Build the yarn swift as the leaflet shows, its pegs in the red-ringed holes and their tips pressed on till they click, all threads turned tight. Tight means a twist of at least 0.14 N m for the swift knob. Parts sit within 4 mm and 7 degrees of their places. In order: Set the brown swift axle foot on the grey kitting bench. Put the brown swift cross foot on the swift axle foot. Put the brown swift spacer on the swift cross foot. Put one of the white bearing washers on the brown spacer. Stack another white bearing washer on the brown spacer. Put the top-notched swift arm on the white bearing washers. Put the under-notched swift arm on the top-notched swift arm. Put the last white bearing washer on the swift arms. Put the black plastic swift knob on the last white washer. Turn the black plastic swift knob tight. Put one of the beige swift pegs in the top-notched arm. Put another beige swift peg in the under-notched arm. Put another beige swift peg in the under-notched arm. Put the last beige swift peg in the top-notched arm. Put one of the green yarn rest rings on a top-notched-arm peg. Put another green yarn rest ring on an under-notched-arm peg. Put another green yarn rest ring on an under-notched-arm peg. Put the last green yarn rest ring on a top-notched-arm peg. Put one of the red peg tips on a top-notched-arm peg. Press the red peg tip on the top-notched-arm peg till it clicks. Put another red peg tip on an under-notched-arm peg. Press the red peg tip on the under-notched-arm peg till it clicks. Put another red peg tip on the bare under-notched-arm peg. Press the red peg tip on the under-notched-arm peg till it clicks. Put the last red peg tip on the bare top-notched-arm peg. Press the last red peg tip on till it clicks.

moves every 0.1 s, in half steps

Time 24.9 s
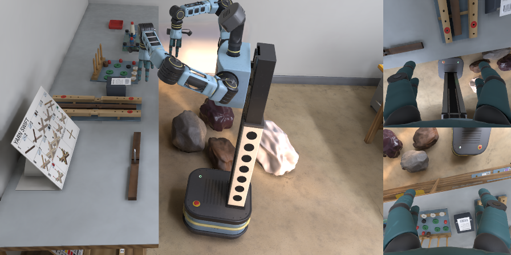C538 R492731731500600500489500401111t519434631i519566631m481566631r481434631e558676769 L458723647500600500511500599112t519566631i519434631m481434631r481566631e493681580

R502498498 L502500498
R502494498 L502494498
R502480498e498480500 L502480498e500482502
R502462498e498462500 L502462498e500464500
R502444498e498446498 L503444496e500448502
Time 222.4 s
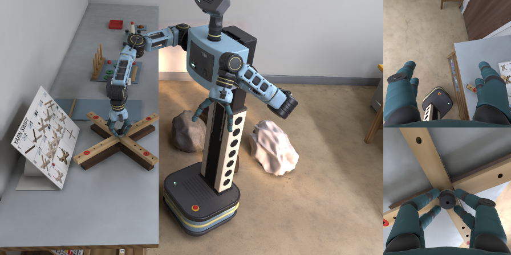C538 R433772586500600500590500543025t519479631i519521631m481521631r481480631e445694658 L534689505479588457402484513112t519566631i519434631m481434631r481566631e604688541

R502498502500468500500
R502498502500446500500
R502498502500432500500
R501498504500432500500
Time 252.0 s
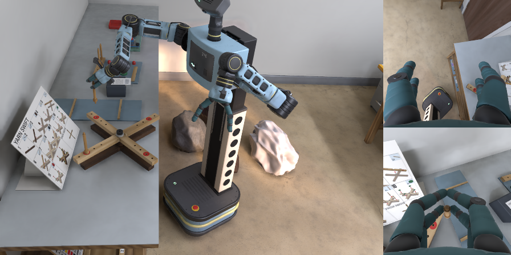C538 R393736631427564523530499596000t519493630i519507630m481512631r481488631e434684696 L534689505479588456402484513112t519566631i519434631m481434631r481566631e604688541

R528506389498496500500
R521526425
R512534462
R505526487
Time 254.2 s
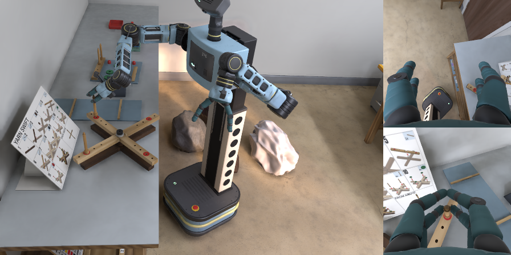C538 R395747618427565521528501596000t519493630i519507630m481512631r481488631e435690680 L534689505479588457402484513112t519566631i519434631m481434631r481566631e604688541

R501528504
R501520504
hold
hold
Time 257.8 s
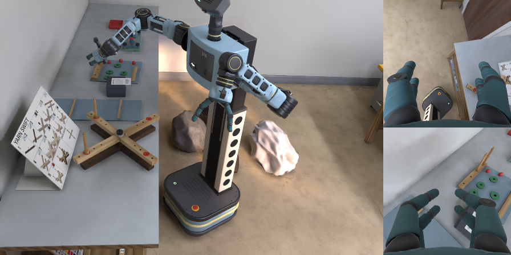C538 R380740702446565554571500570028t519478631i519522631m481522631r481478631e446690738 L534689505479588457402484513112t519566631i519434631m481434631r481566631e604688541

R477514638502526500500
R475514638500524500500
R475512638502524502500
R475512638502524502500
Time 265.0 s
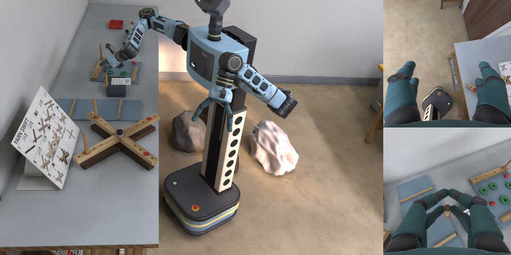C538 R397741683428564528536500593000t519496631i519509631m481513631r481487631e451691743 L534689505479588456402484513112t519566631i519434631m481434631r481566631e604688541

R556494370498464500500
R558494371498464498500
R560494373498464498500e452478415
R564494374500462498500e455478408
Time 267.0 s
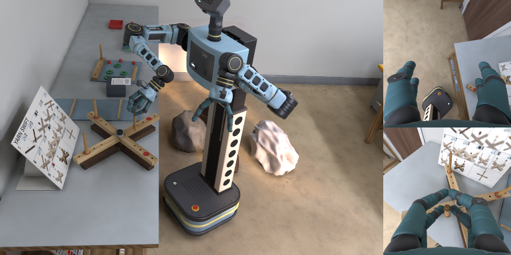C538 R452736579439565453439499579000t519496631i519509630m481513631r481487631e441683666 L534689505479588456402484513112t519566631i519434631m481434631r481566631e604688541

R572490384498464500500
R570494385498464500500
R567498389498464500500i500496499
R557510407498470500500
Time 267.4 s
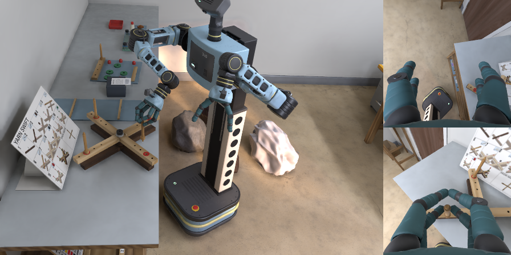C538 R464736559450565443424499565000t519496631i519509630m481513631r481487631e449685654 L534689505479588456402484513112t519566631i519434631m481434631r481566631e604688541

R539530436498478500500
R521534465
R509526487
hold
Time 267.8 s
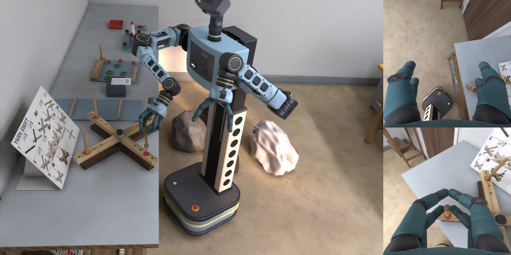C538 R468740552454565439420500560000t519496631i519509631m481513631r481487631e453688649 L534689505479588457402484513112t519566631i519434631m481434631r481566631e604688541

hold
hold
hold
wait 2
R497498505
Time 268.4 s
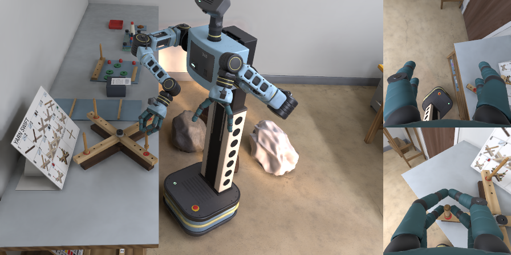C538 R468741552454564439420500560000t519496631i519509631m481513631r481487631e453688649 L534689505479588457402484513112t519566631i519434631m481434631r481566631e604688541

hold
R497498505
hold
hold
hold
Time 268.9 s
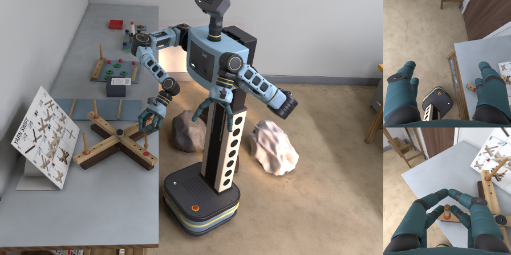C538 R468741553454564439420500560000t519496631i519509631m481513631r481487631e453688650 L534689505479588457402484513112t519566631i519434631m481434631r481566631e604688541

R502512502t500501499
R502522502
R502528502
R500524502t500502499
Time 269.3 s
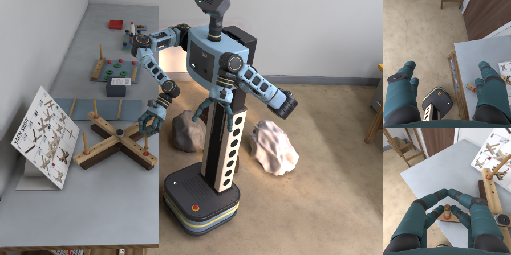C538 R468744552454564439420500560000t519495631i519509630m481513631r481487631e453690649 L534689505479588457402484513112t519566631i519434631m481434631r481566631e604688541

R500520502
R502518502
R501520504
R501522504
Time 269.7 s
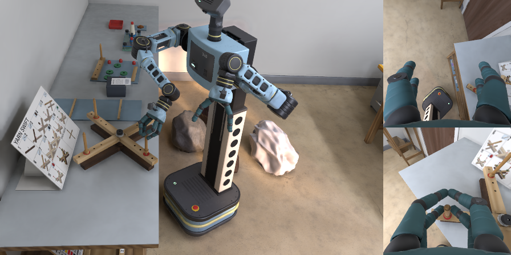C538 R468748552454564439420500560000t519495631i519509630m481513631r481487631e453692649 L534689505479588457402484513112t519566631i519434631m481434631r481566631e604688541

R499522504
R500522502
hold
R501508504
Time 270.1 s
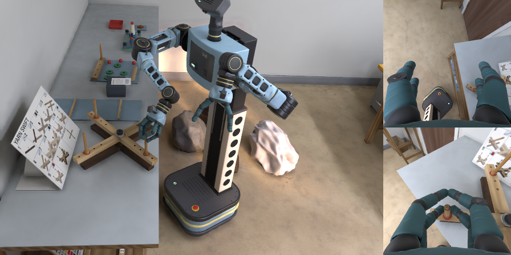C538 R468751552454564439420500560000t519495631i519509630m481513631r481488631e454693648 L534689505479588457402484513112t519566631i519434631m481434631r481566631e604688541

hold
hold
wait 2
Rt500497499i500501499m500498499r500502499
Rt500489500i500509500m500504500r500496500
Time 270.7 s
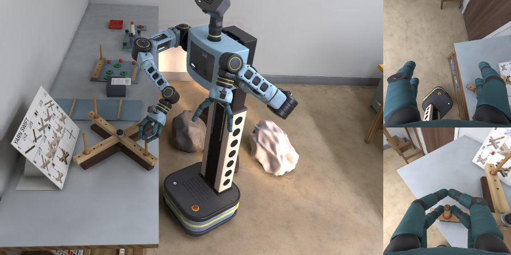C538 R468751552454564439420500560000t519494630i519509630m481513631r481487631e454694649 L534689505479588457402484513112t519566631i519434631m481434631r481566631e604688541

Rt500483501i500513501m500508501r500492501
Ri500512501m500508500r500492500
hold
Rt500497500m500503500r500497500
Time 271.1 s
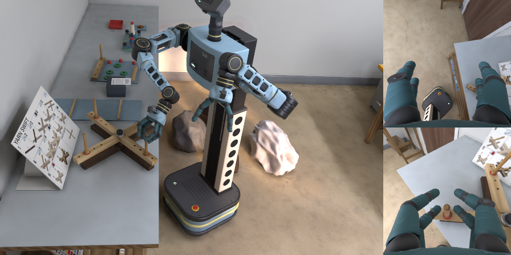C538 R468751552454564439420500560026t519478632i519521631m481521631r481480631e454694649 L534689505479588457402484513112t519566631i519434631m481434631r481566631e604688541

Rm500501500
hold
Rt500501500i500499500
hold
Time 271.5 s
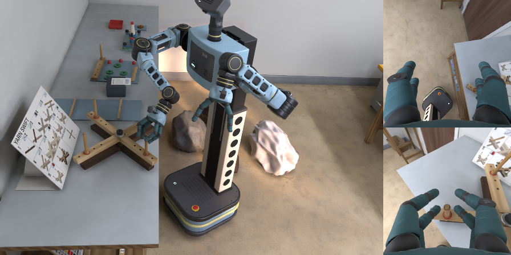C538 R468751552454564439420500560026t519479631i519521631m481521631r481479631e454694649 L534689505479588457402484513112t519566631i519434631m481434631r481566631e604688541

hold
hold
R502470502
R499438504t500499500i500501500m500501500r500499500
R493406513500502500500
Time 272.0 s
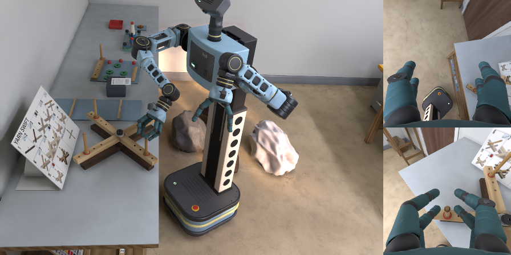C538 R468746553454564439420500560026t519479631i519521631m481522631r481479631e453692649 L534689505479588457402484513112t519566631i519434631m481434631r481566631e604688541

R482394527500508500500
R462418558500516500500
R441450584500524500500
R426480604500530500500
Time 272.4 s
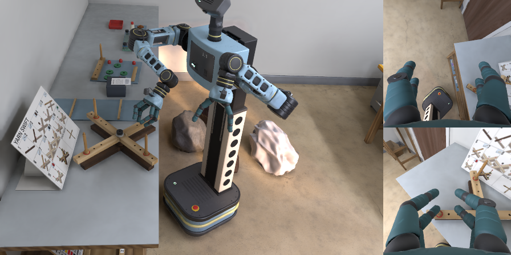C538 R461733562449564443425500567027t519478631i519522631m481522631r481478631e448684655 L534689505479588457402484513112t519566631i519434631m481434631r481566631e604688541

R420496615500534500500
R417504618500536500500e457488575
R417506618500538500500
R417508618502538500500
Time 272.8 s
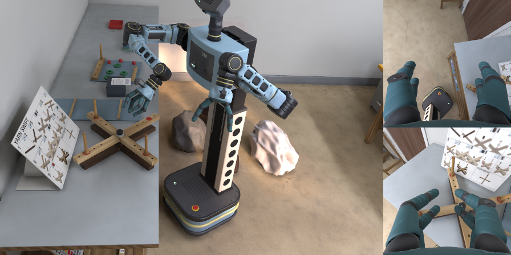C538 R447734581439564453440501580027t519478631i519522631m481522631r481478631e441682668 L534689505479588457402484513112t519566631i519434631m481434631r481566631e604688541

R418508616502538500500
R417508618502536500500
R417508618502536500500
R417508618500536500500
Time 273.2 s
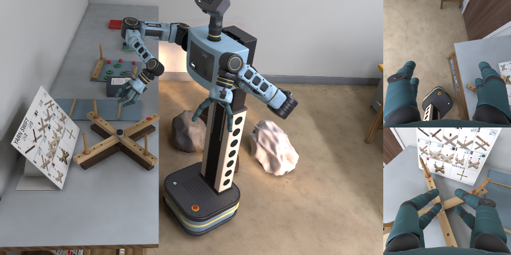C538 R434735600431565467457500590027t519478631i519522631m481522631r481478631e435682682 L534689505479588457402484513112t519566631i519434631m481434631r481566631e604688541

R417508618500538500500
R417508618500536500500
R417508618502536500500e497502589
R417508618502536500500e503500588
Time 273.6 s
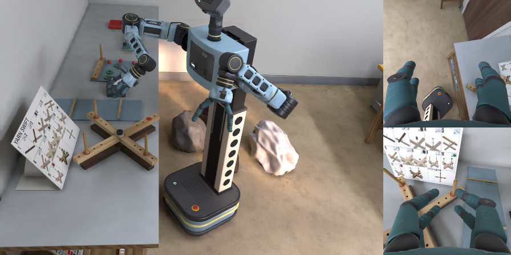C538 R420736619426565481475500597027t519478631i519522631m481522631r481478631e434683698 L534689505479588457402484513112t519566631i519434631m481434631r481566631e604688541

R417508618502536500500
R417508618500538500500
R417506618500536502500
R417508618500536502500
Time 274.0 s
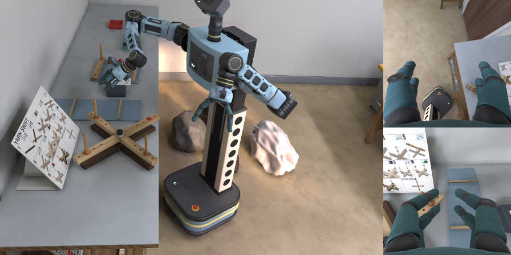C538 R406737639424565496496501600027t519478631i519522631m481522631r481478631e435685713 L534689505479588457402484513112t519566631i519434631m481434631r481566631e604688541

R417508618502536500500
R418508616502536500500e522506565
R418506616502536500500
R418506616500536500500
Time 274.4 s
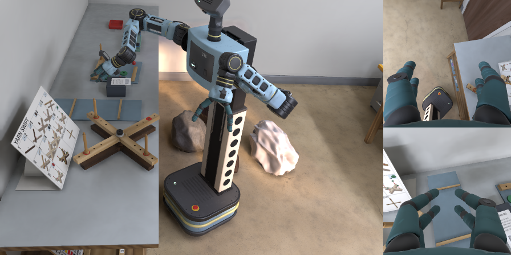C538 R392739658425565512516500599027t519478631i519522631m481522631r481478631e439686725 L534689505479588457402484513112t519566631i519434631m481434631r481566631e604688541

R418506616500536502500
R418506616500536502500
R418506616502534502500
R418506616502534500500
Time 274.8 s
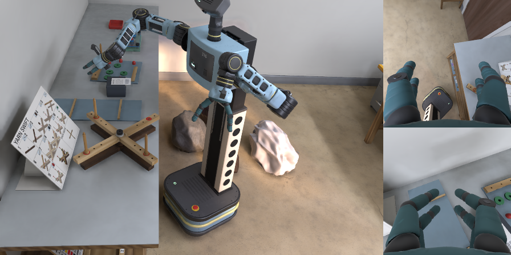C538 R378740678428564527535500594027t519478631i519522631m481522631r481478631e443688733 L534689505479588457402484513112t519566631i519434631m481434631r481566631e604688541

R418506614500534500500
R416506614500536500500e505500507
R416506614500536502500e498498498
R416506614502534502500e494500491
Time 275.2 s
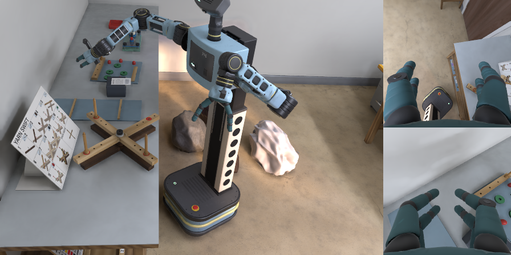C538 R364741697436565541553500585027t519478631i519522631m481522631r481478631e444689735 L534689505479588456402484513112t519566631i519434631m481434631r481566631e604688541

R418506614500534502500e491498484
R418506614500534502500
R418504614500534502500
R419508610502534502500
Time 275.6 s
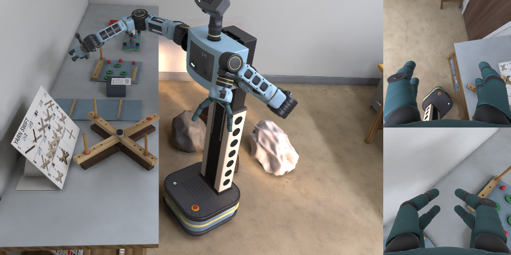C538 R351743716445565553569500572027t519478631i519522631m481522631r481478631e442689732 L534689505479588456402484513112t519566631i519434631m481434631r481566631e604688541

R425514601502530502500
R444528575502522502500
R466540546500514502500
R486534522
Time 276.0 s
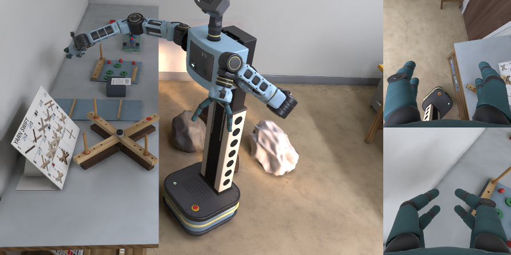C538 R342748729452565560578500563027t519478631i519522631m481522631r481478631e438692723 L533689505479588456402484513112t519566631i519434631m481434631r481566631e604688541

hold
hold
hold
hold
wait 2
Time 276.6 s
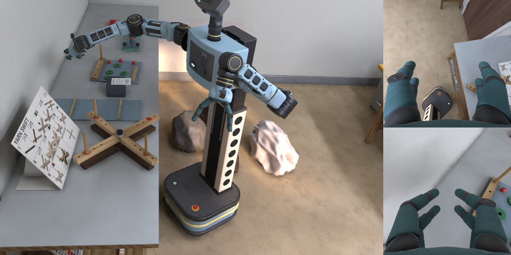C538 R341749729452564560578500562027t519478631i519522631m481522631r481478631e437693721 L534689505479588456402484513112t519566631i519434631m481434631r481566631e604688541

hold
R504498499
hold
R504498499
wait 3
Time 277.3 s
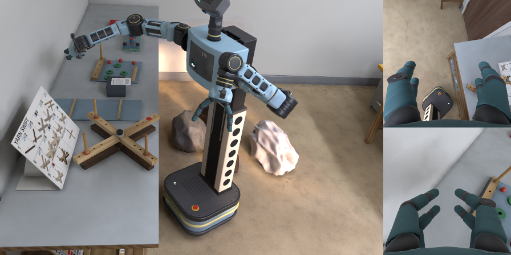C538 R341749729452564560578500562027t519478631i519522631m481522631r481478631e437693721 L534689505479588456402484513112t519566631i519434631m481434631r481566631e604688541

B499498495
B496490482
B491481464
B487473449
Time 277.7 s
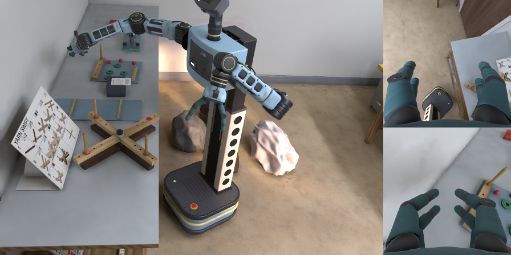C538 R345748743455564563581500558027t519478631i519522631m481522631r481478631e440693732 L525690509477588458403483519112t519566631i519434631m481434631r481566631e597688543

B485469441
B485469441
B487474449
B491481463
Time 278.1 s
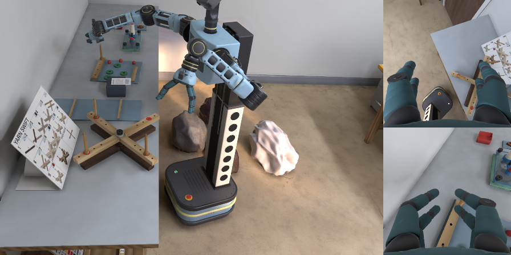C538 R361750794467565568590500543027t519478631i519522631m481522631r481478631e453693764 L497688533470587462408484535112t519566631i519434631m481434631r481566631e574688551

B496490481
hold
hold
hold
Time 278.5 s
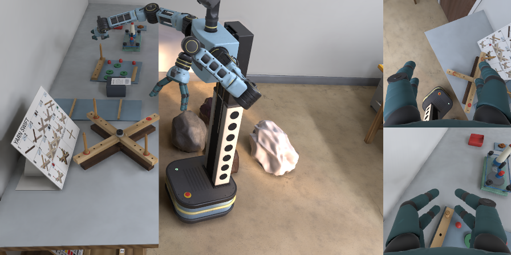C538 R365749801469564570591500540027t519478631i519522631m481522631r481478631e456693769 L493689535469588463409484538112t519566631i519434631m481434631r481566631e570688553

hold
hold
hold
hold
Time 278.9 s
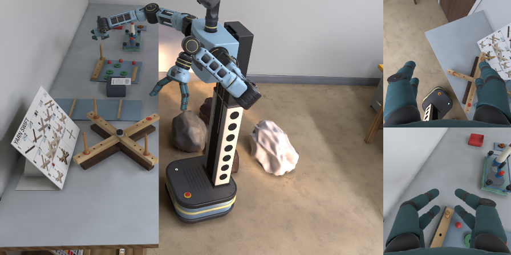C538 R365750802469564570592500540027t519478631i519522631m481522631r481478631e456693770 L493689536469588463409484538112t519566631i519434631m481434631r481566631e570688553

hold
hold
hold
hold
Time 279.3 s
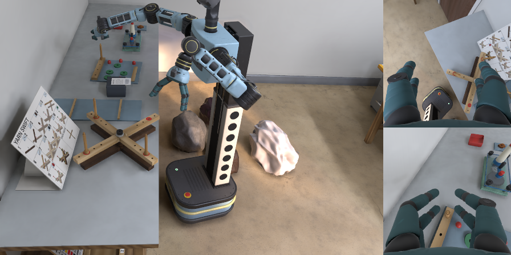C538 R365749801469564570592500540027t519478631i519522631m481522631r481478631e456693770 L493689536469588463409484538112t519566631i519434631m481434631r481566631e570688553

R504524501
R504548501
R504568501
R504570501
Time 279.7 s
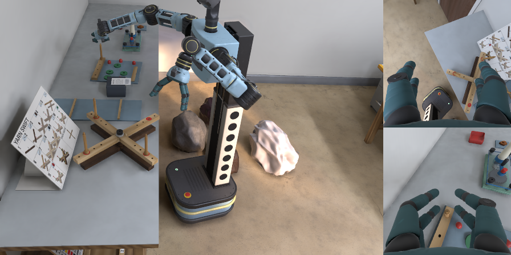C538 R365756801469564570592500540027t519478631i519522631m481522631r481478631e455696768 L493689536469588463409484538112t519566631i519434631m481434631r481566631e570688553

R504558501
R504540501t500506500i500495500m500495500r500505500
R504524499
R502512498t500506500i500495500m500495500r500505500
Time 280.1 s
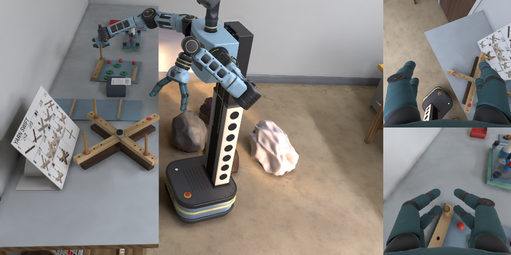C538 R365764802469564570592500540021t519482631i519519631m481519631r481481631e453700765 L493689536469588463409484538112t519566631i519434631m481434631r481566631e570688553

R502506498t500506500i500495500m500495500r500505500
Rt500506500i500495500m500495500r500505500
Rt500506500i500495500m500495500r500505500
Rt500506500i500495500m500495500r500505500
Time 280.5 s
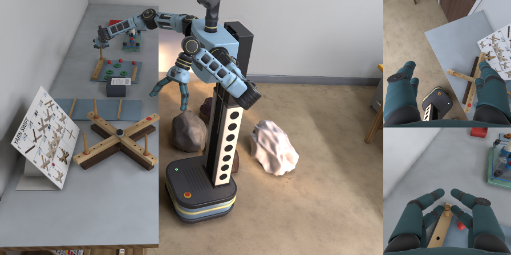C538 R365765801469564570592500540009t519489631i519514631m481514631r481486631e453700765 L493689536469588463409484538112t519566631i519434631m481434631r481566631e570688553

Rt500506500i500495500m500495500r500505500
Rt500506500i500495500m500500499r500500499
Ri500495500m500500499r500500499
Ri500495500
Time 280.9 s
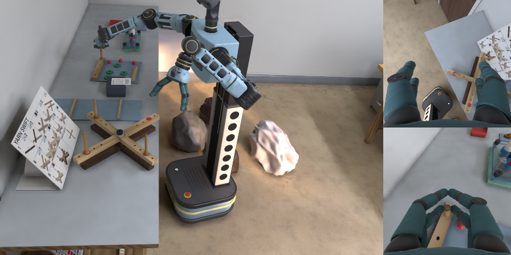C538 R365765801469564570592500540000t519495632i519509632m481514631r481486631e453700765 L493689536469588463409484538112t519566631i519434631m481434631r481566631e570688553

Rt500503499i500497499m500496499r500504499
Rt500504497i500495497m500493498r500507498
R502492500
R504482501t500504498
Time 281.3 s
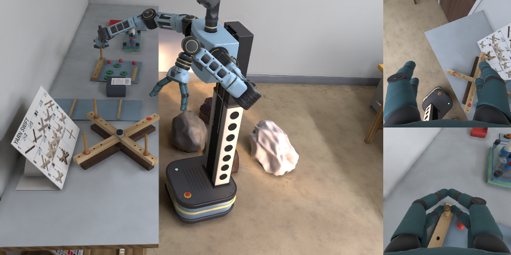C538 R365764801469564570592500540000t519496631i519508631m481513631r481488631e453700765 L493689536469588463409484538112t519566631i519434631m481434631r481566631e570688553

R504464501i500495498r500506498
R504446501
R508428489500498500500
R520420469500492500500
